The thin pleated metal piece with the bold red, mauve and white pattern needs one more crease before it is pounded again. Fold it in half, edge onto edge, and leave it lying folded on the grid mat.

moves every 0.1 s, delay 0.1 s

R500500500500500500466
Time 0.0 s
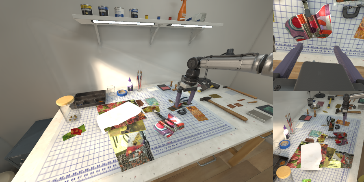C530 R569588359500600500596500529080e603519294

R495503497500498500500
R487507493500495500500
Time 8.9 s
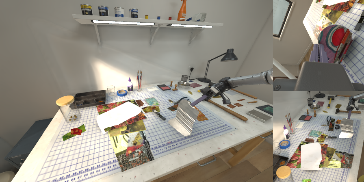C530 R578583353416546472525580555001e625525306

R496504500507506484500
R496505501506505485500
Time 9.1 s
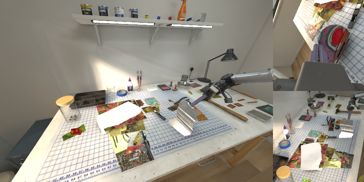C530 R577584353421557478537573558001e623522300

R497504501505504488500
R498503500504503491500
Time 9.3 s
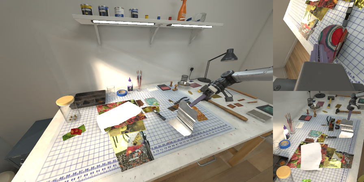C530 R576585353427566484546566559001e621519295

R498501500
hold
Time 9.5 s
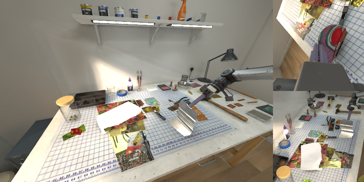C530 R576586353431571487551561560001e620518292

hold
R500500500
R500501500501500499500
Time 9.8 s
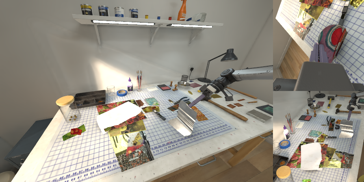C530 R576586353431571487551561560001e620518292

R499502500502501496500
R497504500503502493500
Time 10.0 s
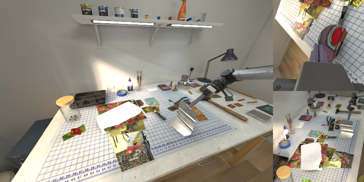C530 R576586353432572488552560561001e620518292

R496507500504503489500
R495509500506503485500
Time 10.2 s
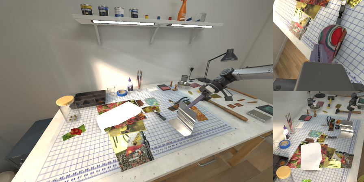C530 R575587353436576491557555561001e619517290

R495510501507504484500
R496512502506504484500
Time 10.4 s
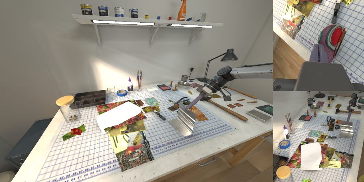C530 R574589353446584497565544562001e617517287

R496513502506504484500
R496514502506504484500
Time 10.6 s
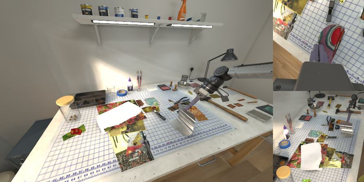C530 R573592354456590502571533562001e616516284

R496516503506504484500
R495519503505504483500
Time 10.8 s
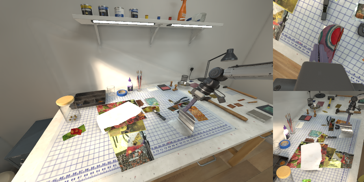C530 R572595354468594508576521561001e614516283

R494522503504503483500
R494525503504502483500
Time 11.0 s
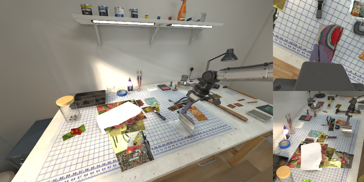C530 R570600355481597512580509559001e612516283

R493529503504502483500
R493533503503501483500
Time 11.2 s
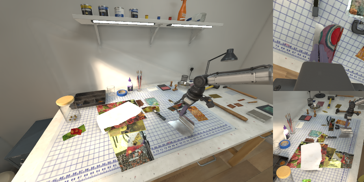C530 R569606355494599515581496558001e608517286

R493537501502501483500
R492538499502500483500
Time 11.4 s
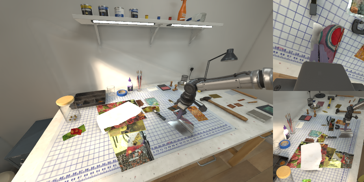C530 R567613356507598517580484558001e602520290

R492536497501500484500
R493532497500500487500
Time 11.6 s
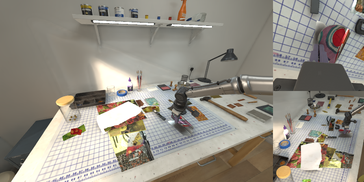C530 R566622356520596518577473558001e595524294

R495522498500500492500
R498513499500500496500
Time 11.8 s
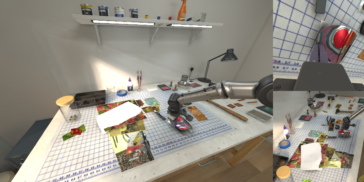C530 R564628355528594518575466557001e589528298

R499506499
hold
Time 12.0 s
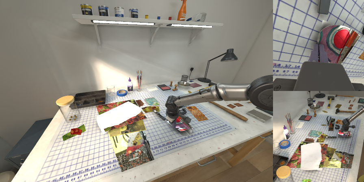C530 R564630355530594518574465557001e586530299

R500500500500500500500
hold
R500500500500500500513
R498499499
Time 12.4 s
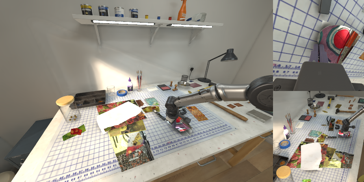C530 R564631355530593518574465557001e586530299

R497497499
R497491499499500503500
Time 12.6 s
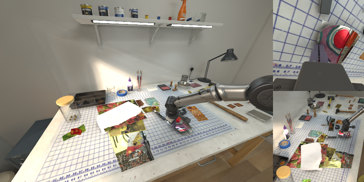C530 R563630354530594518574465557002e586530299

R499483499497500506500
R506472502494500509500
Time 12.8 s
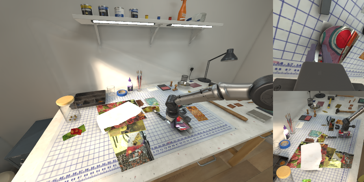C530 R563628354527595517575468558014e586529299

R514463505492500512500
R522460510492500514500
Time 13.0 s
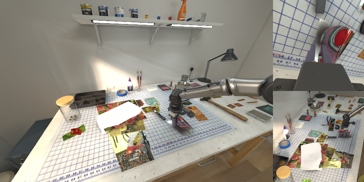C530 R565621355520597512577477559014e591526297

R529465513492500514510
R533475515493497511500
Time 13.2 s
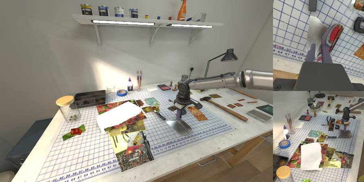C530 R570612357509599506579489560014e598523296

R532486515495490507540
R525498512497474502538
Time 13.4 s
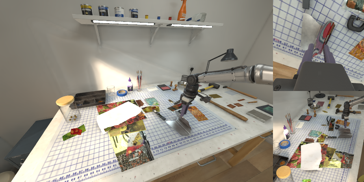C530 R577607361501600501577498563031e604521296

R518507509499460500500
R510512505500452500500
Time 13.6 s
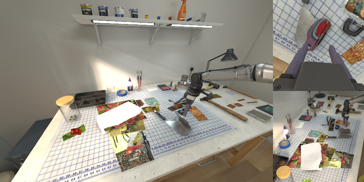C530 R582607363500600500560500580060e607521298

R502515501501448500500
R497517498501448499500
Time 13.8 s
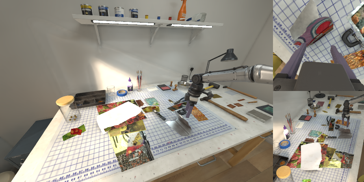C530 R584610364499600500527501596062e607522300

R493518497500452499500
R489518496500464500500
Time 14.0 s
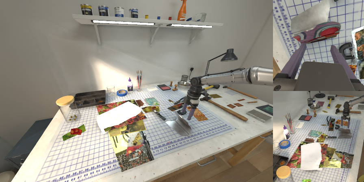C530 R583614363500600500488500599062e607523300

R487518494500477500500
R486519494500489500500
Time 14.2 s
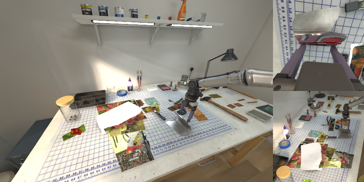C530 R580618363500600500465500594062e605524301

R486520494
R489521495
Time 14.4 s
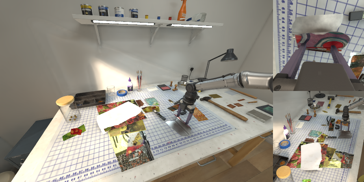C530 R577622361500600500459500591062e603525302

R492521496
R495518498
